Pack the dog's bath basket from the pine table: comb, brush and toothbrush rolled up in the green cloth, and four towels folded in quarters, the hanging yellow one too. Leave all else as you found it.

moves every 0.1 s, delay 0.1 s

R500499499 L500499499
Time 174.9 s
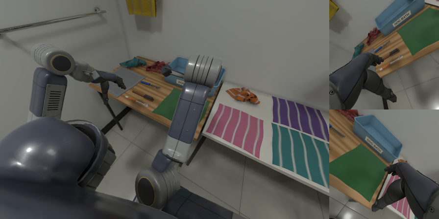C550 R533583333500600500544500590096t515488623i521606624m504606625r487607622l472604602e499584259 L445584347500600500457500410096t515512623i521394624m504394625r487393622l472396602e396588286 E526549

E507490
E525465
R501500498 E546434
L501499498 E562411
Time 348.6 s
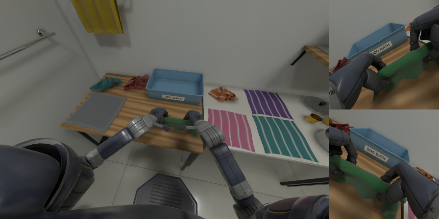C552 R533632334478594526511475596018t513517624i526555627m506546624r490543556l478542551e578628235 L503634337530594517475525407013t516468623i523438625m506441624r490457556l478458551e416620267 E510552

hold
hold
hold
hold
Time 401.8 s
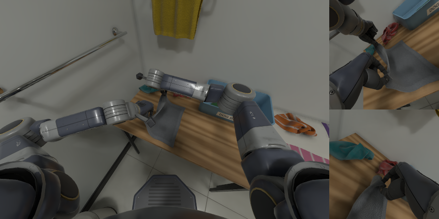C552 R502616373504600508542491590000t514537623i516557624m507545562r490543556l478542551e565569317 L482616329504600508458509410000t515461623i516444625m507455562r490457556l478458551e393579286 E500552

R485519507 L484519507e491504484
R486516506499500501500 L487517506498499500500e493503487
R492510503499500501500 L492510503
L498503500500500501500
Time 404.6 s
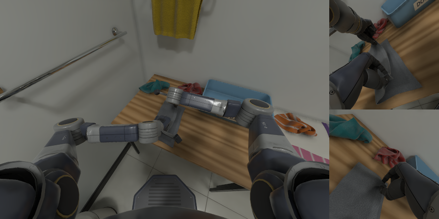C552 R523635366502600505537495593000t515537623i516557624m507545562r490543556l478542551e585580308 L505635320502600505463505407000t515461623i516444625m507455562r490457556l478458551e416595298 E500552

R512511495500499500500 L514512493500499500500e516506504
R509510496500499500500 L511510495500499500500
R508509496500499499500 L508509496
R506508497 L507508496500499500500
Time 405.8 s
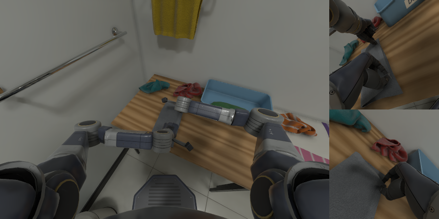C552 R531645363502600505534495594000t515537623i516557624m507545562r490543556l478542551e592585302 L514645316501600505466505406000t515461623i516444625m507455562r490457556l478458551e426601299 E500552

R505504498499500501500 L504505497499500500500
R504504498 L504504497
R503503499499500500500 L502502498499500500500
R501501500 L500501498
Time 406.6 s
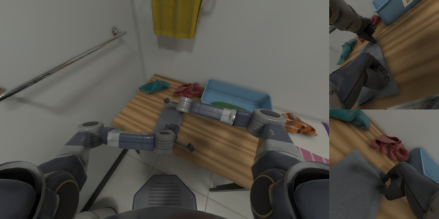C552 R533647363501600503534497594000t515537623i516556624m507545562r490543556l478542551e593585301 L516647315501600503466503406000t515462623i516443625m507456565r490458559l479460554e428602299 E500552

R501500501t500492502i499508502m500500507r500498508l501498505 L499500498t500509501i499490501r500501505
R500499501499500500500t500491502i499509502m500499509r500499505 L499500497499500501500t500507501m500500502r500500502l500501502
R500499501t500490501i499508501l500500502 L499499497t500509500i499490500r500500502l500500502
R501499502i499503500r500500502l500500502 L499499497500500500500t500508500m500500502l500500501
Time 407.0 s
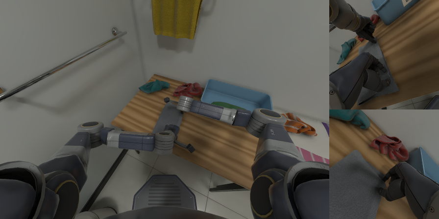C552 R533647364501600502534498594010t515530624i515565626m507544572r490541562l478539556e593585301 L515647314501600502466502406011t515472624i515434625m506456571r490460565l479461559e428602298 E500552

R501499502t500490500i500504500 L499499496t500507500i499491500m500500502
R501499502t500493500i500502500r500500502l501500502 L498499496i500492499m500500502
R500499502t500490500i500505500r500500502 L498499496i500493499
R500498503t500493500 L499499497t500503500i500497500
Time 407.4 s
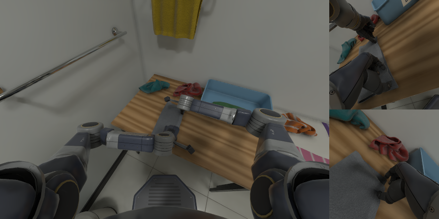C552 R534646365501600502534498594021t515521624i515570626m507543574r490541565l479539558e593585301 L515646313501600502466502406024t515479624i515424625m506457574r490460566l479461560e427602298 E500552

R501498502500500501500t500492500i500506500r500499501l500500501 L499498497i500501501e500497502
R501499502 L499498496t500505500i500500501
R501499502i500505500 L499499496
R500499502t500501500 L499499496499500500500
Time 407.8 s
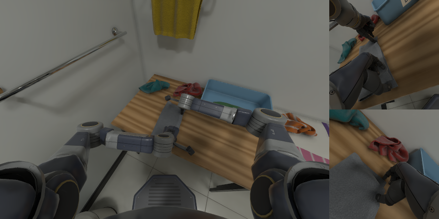C552 R534646366500600502535498594032t515513624i515576626m507543574r490540566l478539560e593585301 L514646311501600502466502406029t515483624i515422626m506456574r490460566l479461560e427602298 E500552

R500499501t500503500
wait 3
R500499499 L499500499
hold
L499500499
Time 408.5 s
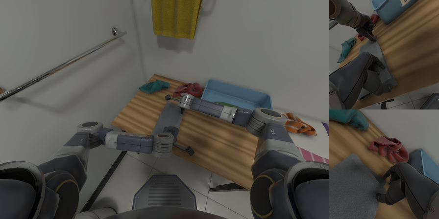C552 R534646367500600502534498594031t515515624i515578626m507543574r490540566l478539560e593585301 L514646311501600501466502406031t515485624i515422626m506456574r490460566l479461560e427602298 E500552

hold
hold
R502488499500496500500t500499500i500501500 L498488498t500501500i500499500
R503476499501492499500t500498500i500502500e511485499 L497477497t500502500i500498500
R505474499501491499500e513483498 L496477498
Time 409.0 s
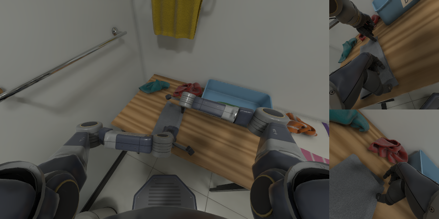C552 R535643367501600502531498595031t515515624i515579626m507543574r490540566l478539560e594584301 L513643311501600501466502406031t515485624i515421626m506456574r490460566l479461560e427602298 E500552

R505477497501490500500t500499500e514486495 L495483499
R506480496502489500500 L495490501
R507483494503487500500 L495495502
R508485490503486501500 L493498501
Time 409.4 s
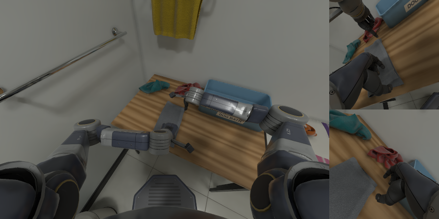C552 R537633366501600505515495599033t515513624i515580626m507543574r490540566l478539560e601577299 L512637311501600502466502406033t514486624i515420626m506456574r490460566l479461560e426600300 E500552

R509485487503486501500 L492498502
R510485484503486500500 L492498503
R510487481503486500500e523487477 L491498504
R511488478503486501500 L490499505
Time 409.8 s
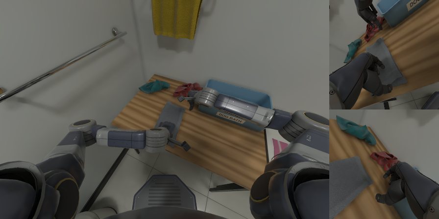C552 R541627360499600510493490599033t515513624i515580626m507543574r490540566l478539560e611574290 L508636312501600501466502406033t514486624i515420626m506456574r490460566l479461560e422599299 E500552

R513489476503486501500 L489499505
R514491473503486500500 L489499505e487493497
R515493471503486500500 L488499507
R515495469502486501500 L487499508
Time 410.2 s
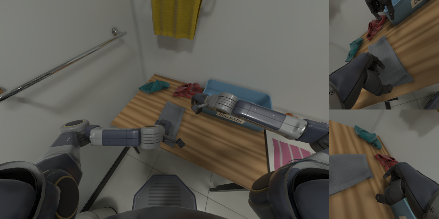C552 R547623350496599514472485595033t515513624i515580626m507543574r490540566l478539560e621569276 L504636315501600501466502406033t514486624i515420626m506456574r490460566l479461560e417597297 E500552

R515497469502487501500 L487499508
R509498480502492500500 L492499505
L497500501
hold
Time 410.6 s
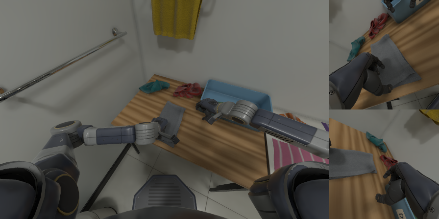C552 R552622340493598517459482589033t515513624i515580626m507543574r490540566l478539560e628564260 L500635318501600501466502406033t514486624i515420626m506456574r490460566l479461560e412595295 E500552

L499500500
hold
hold
hold
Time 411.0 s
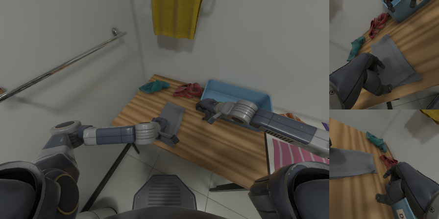C552 R552622340493598516459482589033t515513624i515580626m507543574r490540566l478539560e628563260 L499636318501600501466502406033t514486624i515420626m506456574r490460566l479461560e411595295 E500552

hold
R499500499
hold
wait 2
L504511504
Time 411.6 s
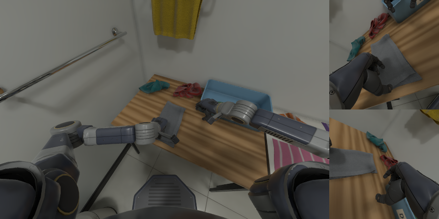C552 R552622340493598516459482589033t515513624i515580626m507543574r490540566l478539560e628563260 L499636318501600501466502406033t514486624i515420626m506456574r490460566l479461560e411595295 E500552

L508521509t500499500i500501500
L508522508
L506517505e505503501
L503512502
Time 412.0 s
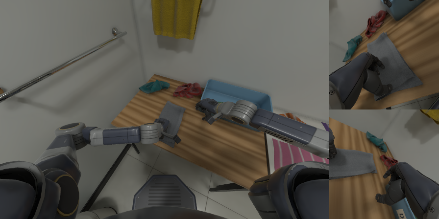C552 R552622340493598516459482589033t515513624i515580626m507543574r490540566l478539560e628563260 L502644321500600501466501406032t515486624i515421626m506456574r490460566l479461560e414598294 E500552

L500508500
L499506499
L499505499
L499504499
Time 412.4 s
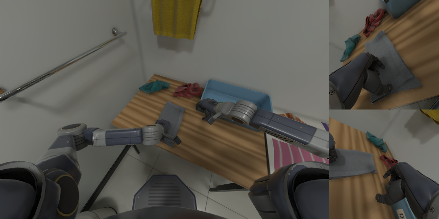C552 R552622340493598516459482589033t515513624i515580626m507543574r490540566l478539560e628563260 L503647322501600501466502406032t515485624i515421626m506456574r490460566l479461560e414599294 E500552

hold
Lt501501500
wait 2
L499502500t501498500i501503500
L500502501t501493499i501507499m500500498r500500498l500500499
L500502501t501488499i501512499m500500497r500500497l501500497
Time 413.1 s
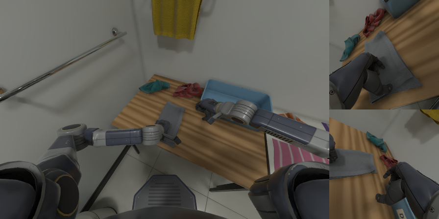C552 R552622340493598516459482589033t515513624i515580626m507543574r490540566l478539560e628563260 L503648322501600501466502406032t515486624i515421626m506456574r490460566l479461560e414599294 E500552

L500502501501500500500t501487499i501512499m500500497r500500497
L500502501t501489499i501510499m500500497r500500497l501499497
Lt500490499i500508499m500500497r500500497
L500502500t500492499i500507498m500500497r500500497l500500498
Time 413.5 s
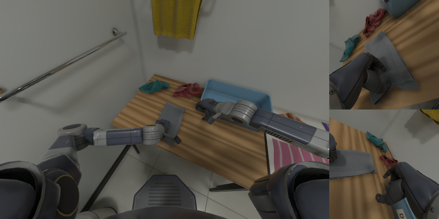C552 R552622340493598516459482589033t515513624i515580626m507543574r490540566l478539560e628563260 L503648323501600502466502406015t516475623i516433625m506456571r490460563l479461556e414599294 E500552

L500502501t500493499i500506499m500500497r500500497l500500498
L500501501i500505499m500500497l500500498
L499501501t501495499i501504499m500500497r500499497l500499498
L499501501t501494499i501505499m500500497l500499498
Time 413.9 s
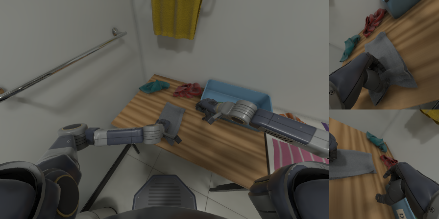C552 R552622340493598516459482589033t515513624i515580626m507543574r490540566l478539560e628563260 L504648324501600502466502406006t515469623i516438624m506456566r490460559l479460554e415599294 E500552

L500501502m500499498l500499498
Lt500494499i500505499m500499498r499499499
L500501501t500494499i500505499m500499499l500499499
L500501502501500500500t501494499r500499499
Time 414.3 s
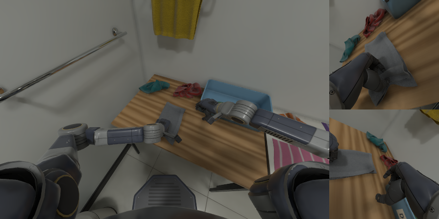C552 R552622340493598516459482589033t515513624i515580626m507543574r490540566l478539560e628563260 L504648324501600502466502406003t515467623i516441623m506456563r490459557l478459551e415599295 E500552

L500501502t501493499i501505499r500498499
L500501501
L500501501t501493498i500505499
L500501502t501493498i500506499
